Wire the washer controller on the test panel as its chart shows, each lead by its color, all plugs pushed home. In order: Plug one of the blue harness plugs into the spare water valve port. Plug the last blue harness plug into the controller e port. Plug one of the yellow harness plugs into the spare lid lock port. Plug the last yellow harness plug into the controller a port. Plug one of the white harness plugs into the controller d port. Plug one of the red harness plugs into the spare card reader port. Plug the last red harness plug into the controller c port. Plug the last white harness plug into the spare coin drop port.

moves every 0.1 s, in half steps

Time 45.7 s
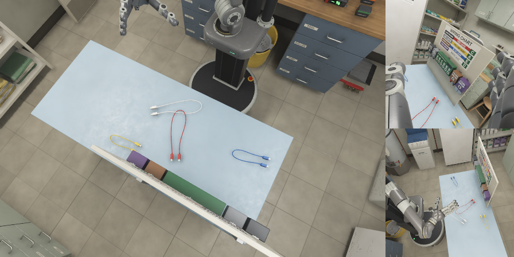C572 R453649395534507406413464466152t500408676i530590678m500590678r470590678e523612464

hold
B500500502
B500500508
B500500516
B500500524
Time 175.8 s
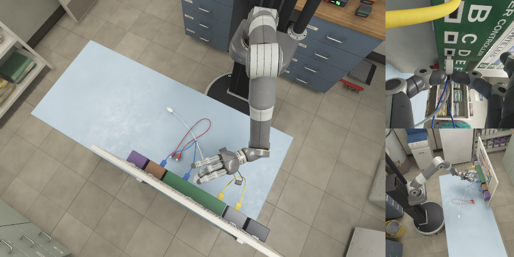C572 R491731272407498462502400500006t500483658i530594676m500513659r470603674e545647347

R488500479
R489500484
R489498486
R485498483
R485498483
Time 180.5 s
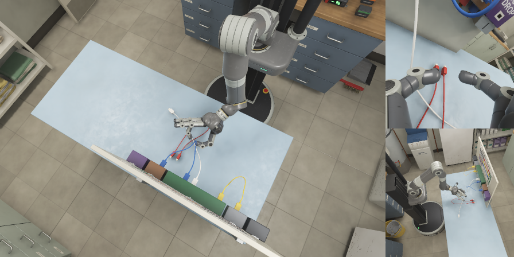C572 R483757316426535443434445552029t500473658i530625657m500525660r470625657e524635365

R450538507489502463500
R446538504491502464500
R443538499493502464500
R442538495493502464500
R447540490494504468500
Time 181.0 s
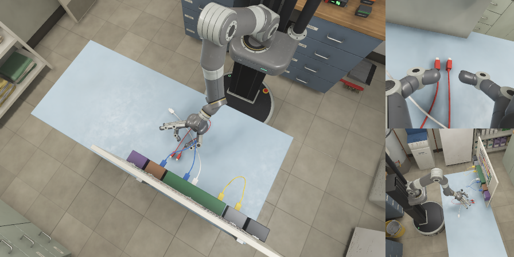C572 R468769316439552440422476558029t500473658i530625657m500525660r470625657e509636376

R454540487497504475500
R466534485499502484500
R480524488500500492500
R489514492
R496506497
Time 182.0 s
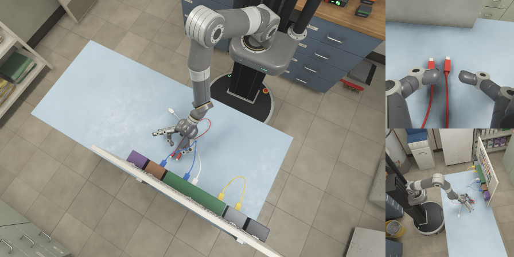C572 R460778313447559439420488558029t500473658i530625657m500525660r470625657e502641379

R491518494498486498500
R487526491498484500500
R488530490500486500500
R488528490500492498500
R492522490
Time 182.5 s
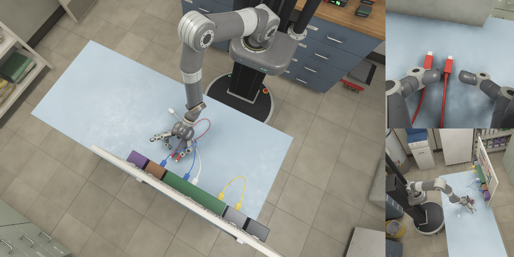C572 R457785310454559434414489549029t500473658i530625657m500525660r470625657e495648381

R495514493
R498506498
Rr500499501
hold
hold
R498504498t500505500m500495500r500500499
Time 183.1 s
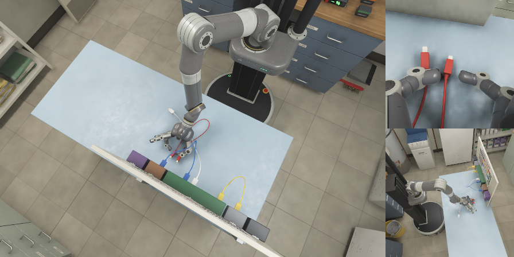C572 R457786309454559434414489549028t500473658i530625657m500525660r470625657e494650380

R501504496
hold
Rt500503500m500495500
Rt500503500m500495500r500501499
Rt500503500m500495500
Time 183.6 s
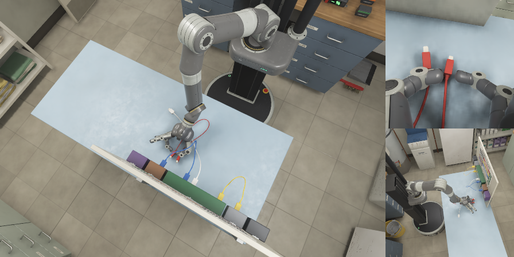C572 R457786309454559434414488550017t500478658i530625657m500518660r470623658e494650380

Rt500504500m500495500
Rt500504500m500495500
Rt500504500m500495500
Rt500505499m500495500
Rt500502499i500499501m500497499
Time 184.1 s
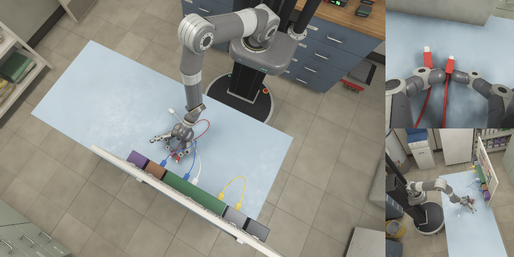C572 R457786309454559434414488550008t500481659i530625657m500513661r470624658e494650380

Rt500505497i500494505m500493496r500498502
Rt500507496i500493506m500489494r500493506
Ri500492506r500490508
Ri500492506
R500502498498498500500i500492506r500492507
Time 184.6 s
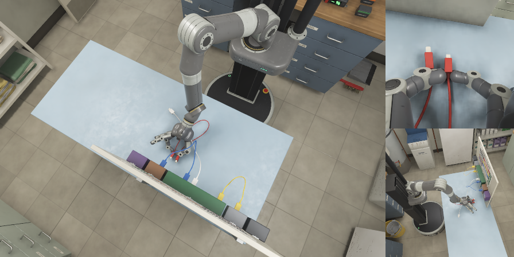C572 R456786309454559434414488550005t500482658i530616664m500511660r470621660e494650380

Ri500492505
Ri500492505m500490495r500492506
Ri500492505
Rt500508496i500492505m500489494r500492506
R502496498t500511494i500492505m500485491
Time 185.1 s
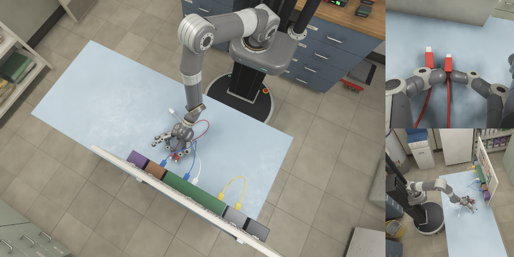C572 R456786309453559434414487549005t500482658i530604672m500511660r470620661e494650380

R502488498i500492504
R507474507500502500500m500484491r500492506
R515460519503504505500t500510494m500486492r500492505
R530450534506506511500t500507496i500496501m500490495r500492505
R542448549509510516500t500508496i500498501m500489494r500492505
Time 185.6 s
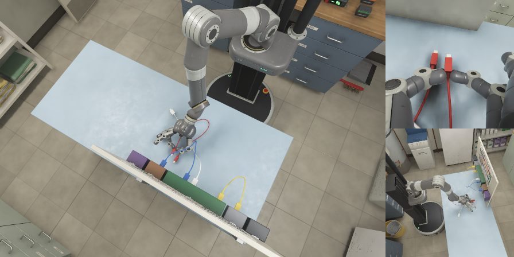C572 R460778313450559437416483551005t500482659i530596676m500511660r470608669e500641380

R552448557513514519500t500509495m500488493r500492505
R562448561516518521500t500510495m500486492r500492504
R569446554518518524500t500511494m500485491
R575444543518518524500m500484490r500496502
R576442527518518524500r500496502
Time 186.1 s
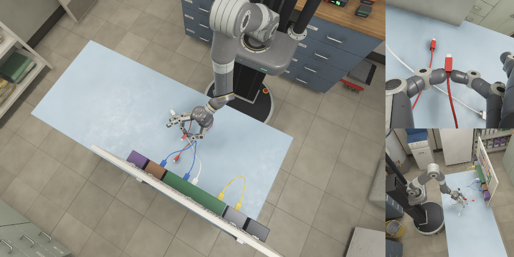C572 R477763328431555453429460558005t500483659i530595676m500511661r470598675e522627375

R579440511520518524500r500496502
R580442497520518522500
R580444489519518520500
R579442480519516520500
R583440473521514520500
